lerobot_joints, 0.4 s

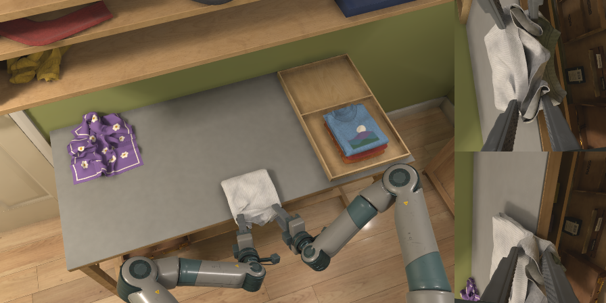R joints 92 23 -121 132 -165 90 32, 605 -57 829, 84 11 -53, -54 1 -84, 35. L joints 88 30 -116 134 11 -85 24, 607 75 828, 83 -17 -53, -54 1 -84, 36. Torso joints 598. Base. Camera 167 261 2191, 47 -14 -87, -31 -95 -1
{"right_j1.pos": 92.3, "right_j2.pos": 22.6, "right_j3.pos": -121.1, "right_j4.pos": 132.3, "right_j5.pos": -164.6, "right_j6.pos": 89.9, "right_j7.pos": 32.5, "right_grip.pos": 28, "left_j1.pos": 87.8, "left_j2.pos": 30.2, "left_j3.pos": -116.3, "left_j4.pos": 133.6, "left_j5.pos": 11.2, "left_j6.pos": -85.1, "left_j7.pos": 24.1, "left_grip.pos": 28, "t1.pos": 598.0, "forward.pos": 0.0, "left.pos": 0.0, "turn_left.pos": 0.0}

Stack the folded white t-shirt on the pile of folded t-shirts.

{"right_j1.pos": 93.4, "right_j2.pos": 20.4, "right_j3.pos": -122.3, "right_j4.pos": 138.0, "right_j5.pos": -163.8, "right_j6.pos": 96.5, "right_j7.pos": 36.1, "right_grip.pos": 60, "left_j1.pos": 87.4, "left_j2.pos": 29.0, "left_j3.pos": -116.3, "left_j4.pos": 139.5, "left_j5.pos": 10.4, "left_j6.pos": -92.3, "left_j7.pos": 25.5, "left_grip.pos": 60, "t1.pos": 596.2, "forward.pos": 0.2, "left.pos": 0.0, "turn_left.pos": 0.0}
